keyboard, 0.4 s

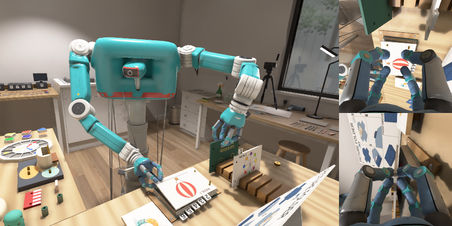R -22 428 567, 63 9 -77, 48 73 48, 9, tips 0 -11 120, 11 0 121, 0 11 120, -12 0 121. L 212 286 632, -25 96 10, 96 25 -10, 30, tips 0 22 123, 21 0 123, 0 -21 123, -21 0 123. Base. Camera 477, 1 29 96, 100 -5 0

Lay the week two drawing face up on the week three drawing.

R> a17 r10 w20 k3 j1 x1 thumb 0 -2 2 index 2 0 1 middle 0 2 2 ring -1 0 1 L> d85 r11 w37 k8 e1 l2
